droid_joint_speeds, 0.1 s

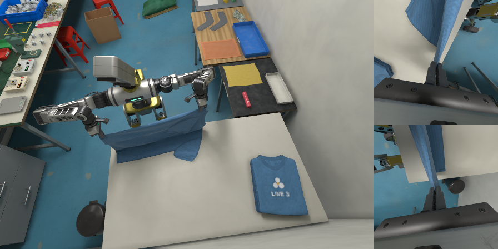R joints 134 65 -96 132 -60 100 -21, 291 -230 1051, 14 -1 -99, 99 0 14, 4. L joints 80 92 -42 122 -72 116 -55, 288 390 1050, 14 1 -99, -99 0 -14, 4. Torso joints 332. Base. Camera 868 181 1981, -47 9 -88, 27 96 -4

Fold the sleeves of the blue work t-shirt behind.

[-0.14, 0.11, -0.05, 0.04, -0.12, -0.11, -0.07, 1.00, -0.09, 0.07, -0.09, 0.02, -0.09, -0.17, -0.08, 1.00, 0.000, 0.000, 0.000, 0.00]
